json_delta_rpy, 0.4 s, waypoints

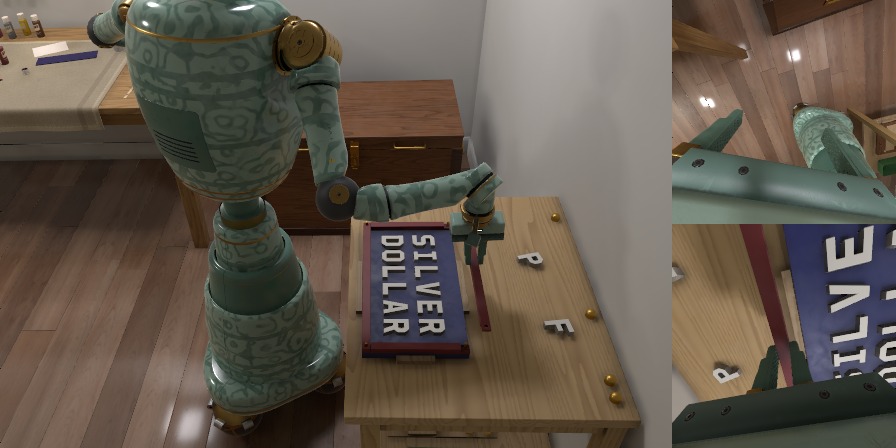R 57 -638 80, 3 -4 -100, -50 87 -5, 17. L 349 383 73, 0 0 -100, 0 -100 0, 110. Base. Camera -925 -943 1055, 62 43 -65, 53 -84 -5

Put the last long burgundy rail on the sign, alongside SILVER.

{"right": {"position": {"x": -34.3, "y": 24.5, "z": -9.8}, "rotation": {"roll": 2.7, "pitch": 1.3, "yaw": 0.0}, "grip": 0.00}, "left": {"position": {"x": -0.1, "y": 0.0, "z": -0.1}}}
